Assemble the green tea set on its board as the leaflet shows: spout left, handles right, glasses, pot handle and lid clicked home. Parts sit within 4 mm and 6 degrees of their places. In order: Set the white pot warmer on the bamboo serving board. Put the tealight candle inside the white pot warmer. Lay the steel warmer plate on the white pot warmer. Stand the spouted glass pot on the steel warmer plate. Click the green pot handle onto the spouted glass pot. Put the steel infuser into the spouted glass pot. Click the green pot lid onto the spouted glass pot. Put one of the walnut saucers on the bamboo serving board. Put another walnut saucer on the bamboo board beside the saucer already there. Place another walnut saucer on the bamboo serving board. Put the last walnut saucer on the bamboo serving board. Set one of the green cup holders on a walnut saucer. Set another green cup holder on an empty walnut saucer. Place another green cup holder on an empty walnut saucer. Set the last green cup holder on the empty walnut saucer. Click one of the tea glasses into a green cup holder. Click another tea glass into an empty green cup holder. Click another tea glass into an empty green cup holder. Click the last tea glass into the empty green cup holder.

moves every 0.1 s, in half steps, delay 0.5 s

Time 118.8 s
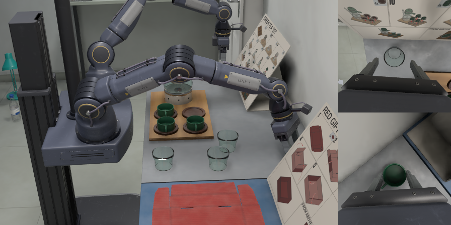C529 R597720565532593479447500415064e504640573 L553704723500600500497500400090e478618723

R492474506501492498500e491488489
R483452517501482498500e478468483
R464446535500462500500e463448476
R450462555499444502500e455446469
R441476565500432500500
R436488571500426500500
R433492571502426501500
R433494571502426501500
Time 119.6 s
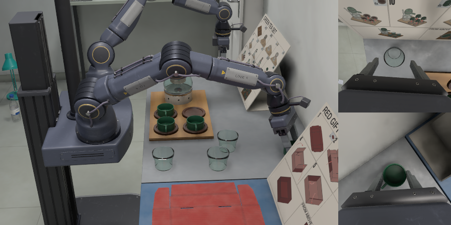C529 R593713569535592485459500409064e499633569 L553704723500600500497500400090e478618723

R434494570502428501500
R431494573500426500500
R431492570500428500500
R431492567502428501500
R431494567502426501500
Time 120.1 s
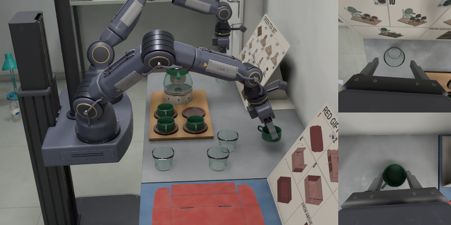C529 R577709587537593508523500403064e487623560 L553704723500600500497500400090e479618723

R428494567502426501500e503522476
R427494569502426501500
R427494566500426500500
R427494566500426500500
R429492563500428500500
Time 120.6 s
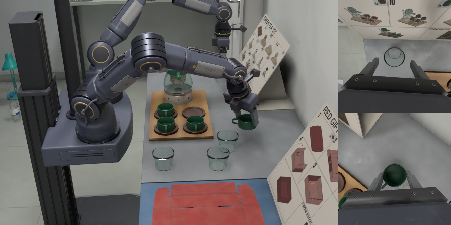C529 R559708606524592530579499438064e482624552 L553704723500600500497500400090e479618723

R427492563500428500500
R428492562500428500500
R428494562500426503500e538528523
R430494559499428502500e540530530
R439494553500438500500
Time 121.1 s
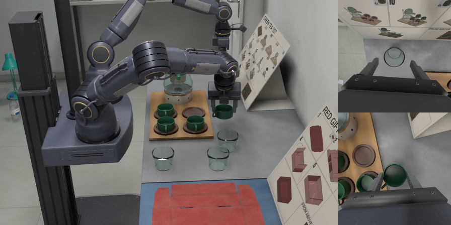C529 R540706623500592538600500502064e485628550 L553704723500600500497500400090e479618723

R446496544500446500500
R462504528500464500500
R477510517502478501500
R488510508502490501500
R496508502500496500500
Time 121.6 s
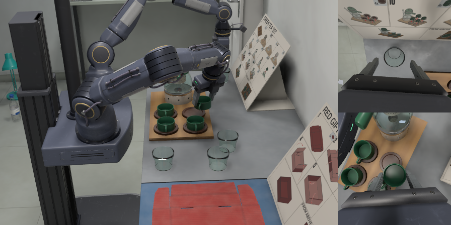C529 R522705639477593530579500561064e493634557 L553704723500600500497500400090e478619723

hold
hold
R498500499
hold
hold
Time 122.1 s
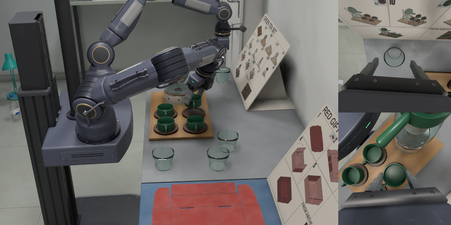C529 R516707643471592525565500576064e497636561 L553704723500600500497500400090e478619723

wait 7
R498500499501500498500
hold
R498498499
hold
hold
R498516499 L500524500
R498532499497498500500 L499546502
R500534500 L499554502499500502500
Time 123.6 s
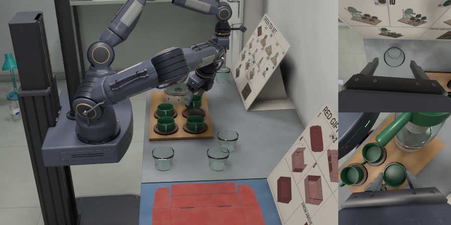C529 R517708643471592525565499576064e497636561 L553704723500600500497500400090e478619723

R500524500 L498542499
R498518499 L498524499
R498512499
R498506499 L497500500
hold
hold
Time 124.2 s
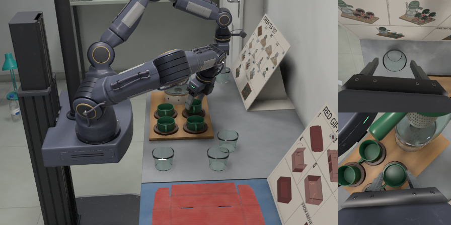C529 R517713643471593524565501576064e499639562 L553713724500600500497500400090e482622724

hold
R498502499500500500510 L498498499500500500470
hold
hold
hold
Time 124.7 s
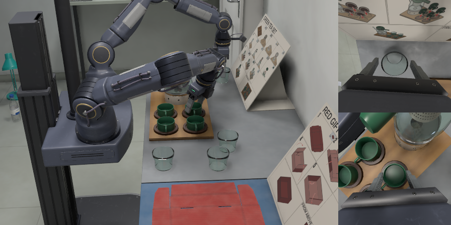C529 R517715643471593524565500576064e499640562 L553715724500600500497500400090e482623724

hold
R497498500
hold
hold
hold
hold
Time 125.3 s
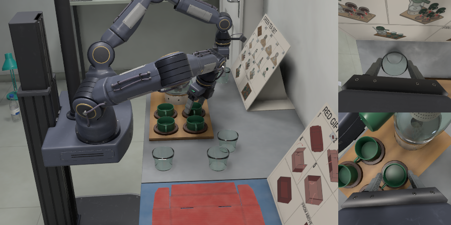C529 R517716643471593524565500576074e499640562 L553715724500600500497500400071e482623724

R501474496498504499500 L492478485
R506452484497510497516 L485458463
R520448456495526493500 L472454428500500503500
R534460424489546491500 L463464396500500506500
R544476400485560490500e437452456 L456472380500500506500
R550484390482566490500e439456463 L454474378500500506500
R551488386481568491500e443460477 L456474380499500507500
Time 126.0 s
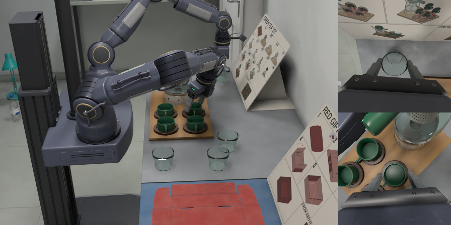C529 R518711642473593524567501574074e497637561 L552711720500600500497500400071e480620723

R551486383478572494500e450462488 L454476376499500507500
R547486385479570497500e466472497 L453476380499500507500
R546486386477568499500e477480502 L455476381500500506500
R539490397479560500500 L454476378500500506500
R532492417483550501500 L456476383499500507500
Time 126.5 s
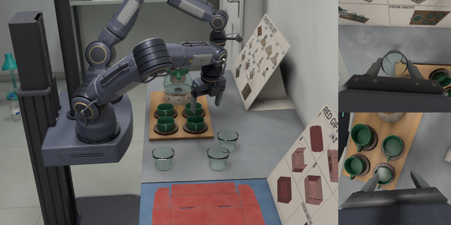C529 R530704616493598520596501530090e481624551 L541703690495600500497500400071e476612712

R520500443489534504500 L458476392
R512508468493520502500 L465482409499500504500
R505510485 L474494432
R501506496497502500500 L483504462500500503500
R497504500 L490508484
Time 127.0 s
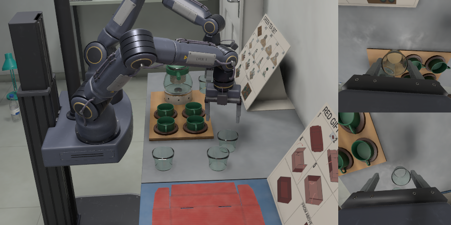C529 R541702588501600503596500472090e475619551 L530697658489599501497500400071e476610698

R497502503500500500500 L495506496
L497504500
L499502502
hold
hold
